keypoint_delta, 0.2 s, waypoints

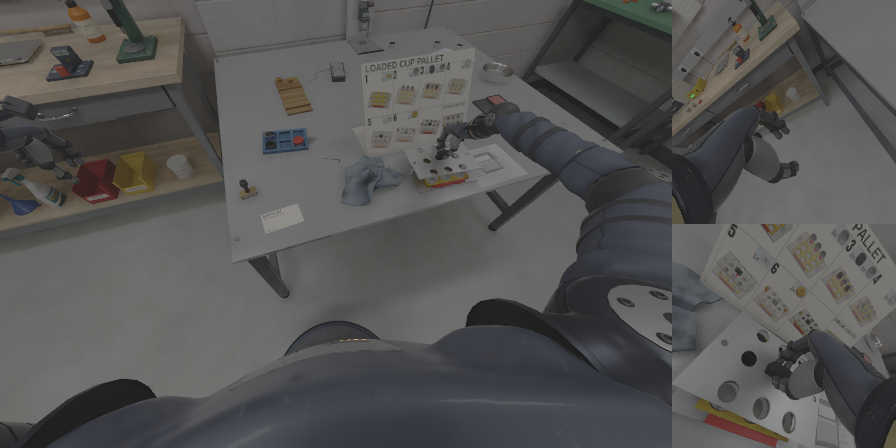R 372 536 609, 0 100 0, -24 0 97, 13, tips 16 32 124, 24 60 126, 6 60 124, -10 43 56, -22 42 51. L -598 373 369, 0 100 0, 44 0 -90, 45, tips 15 -17 124, 23 -76 125, 6 -77 126, -10 -40 66, -22 -39 59. Base. Camera 1356, 0 86 52, 100 0 0

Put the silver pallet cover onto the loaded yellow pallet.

R500506498497500513503500487t502514496i499492497m499495498r500500500l500500500 L500500500498500505502500497t500501500r500500499l501500499 B500500500
